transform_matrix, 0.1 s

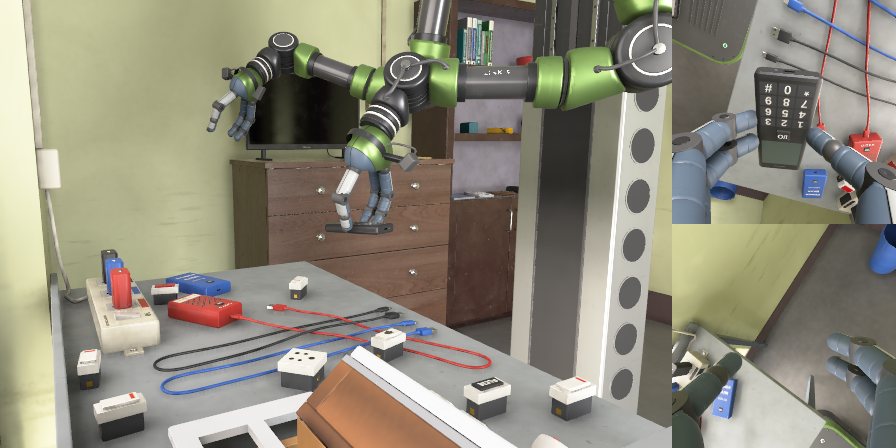R 507 -488 1030, 43 -27 -86, -73 -66 -16, 75, tips 0 -47 146, 12 46 146, -12 45 146. L 406 13 875, 7 -19 -98, 92 39 -1, 41, tips 0 28 144, 12 -30 146, -12 -29 146. Base. Camera 796 774 1003, -41 -90 -16, -91 42 0
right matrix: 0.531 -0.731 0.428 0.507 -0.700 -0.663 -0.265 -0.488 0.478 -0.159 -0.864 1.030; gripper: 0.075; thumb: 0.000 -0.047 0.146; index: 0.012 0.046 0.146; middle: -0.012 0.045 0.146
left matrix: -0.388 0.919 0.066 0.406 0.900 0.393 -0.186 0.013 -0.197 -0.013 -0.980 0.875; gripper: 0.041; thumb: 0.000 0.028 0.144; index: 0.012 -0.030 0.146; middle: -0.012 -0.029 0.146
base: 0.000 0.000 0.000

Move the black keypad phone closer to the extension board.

right matrix: 0.531 -0.731 0.428 0.507 -0.700 -0.663 -0.265 -0.487 0.478 -0.159 -0.864 1.030; thumb: 0.000 -0.047 0.145; middle: -0.012 0.046 0.146
left matrix: -0.216 0.976 0.040 0.394 0.948 0.219 -0.229 -0.043 -0.232 -0.012 -0.973 0.818; gripper: 0.026; thumb: 0.000 0.007 0.138; index: 0.012 -0.010 0.141; middle: -0.012 -0.011 0.141
